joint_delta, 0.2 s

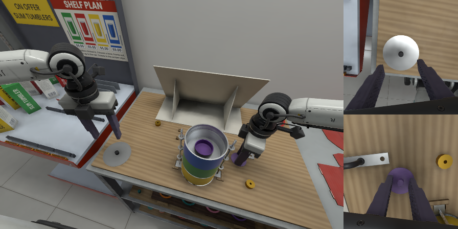R joints 97 36 -117 98 -87 67 -12, 465 -180 33, 0 0 -100, -95 30 0, 32. L joints 107 67 -107 119 -85 86 64, 387 299 140, 0 0 -100, 21 -98 0, 66. Torso joints 359. Base. Head 13 45. Camera 149 18 530, 69 15 -71, 22 -98 0

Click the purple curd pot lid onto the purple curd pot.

R499500500500499499500468 B500500500
